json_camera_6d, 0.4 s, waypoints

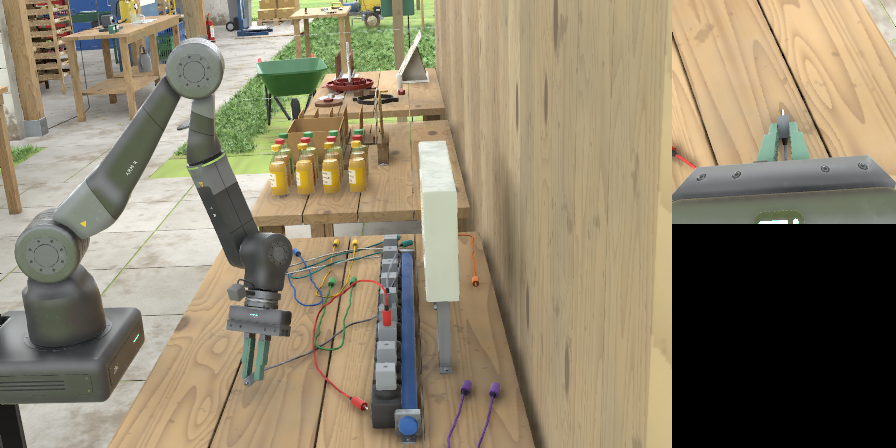R -153 275 1615, -11 99 -10, -92 -6 39, 14. Base. Camera 794, -7 -95 -31
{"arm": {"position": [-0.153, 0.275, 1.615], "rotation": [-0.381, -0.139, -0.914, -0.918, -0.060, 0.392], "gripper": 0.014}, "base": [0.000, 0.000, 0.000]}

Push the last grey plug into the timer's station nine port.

{"arm": {"position": [-0.117, 0.145, 1.583], "rotation": [0.040, -0.140, -0.989, -0.995, 0.082, -0.051], "gripper": 0.000}, "base": [0.000, 0.000, 0.000]}
